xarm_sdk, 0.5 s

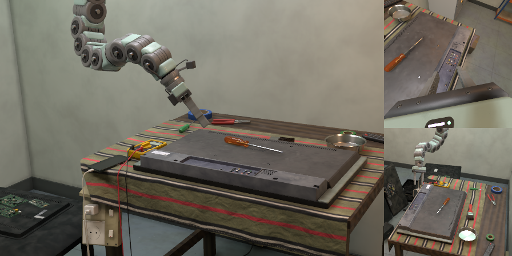R 613 -75 952, 58 15 -80, 54 -81 24, 52. Base. Camera 1484 -1513 1438, -52 81 -29, 85 53 -4
arm.set_servo_cartesian([612.9, -74.9, 951.7, 163.4, -33.4, 43.3])
arm.set_gripper_position(403)
base.move(0.0, 0.0, 0.0)

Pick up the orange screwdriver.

arm.set_servo_cartesian([588.5, 31.9, 914.6, 162.9, -47.9, 27.6])
base.move(0.1, -0.1, 0.0)
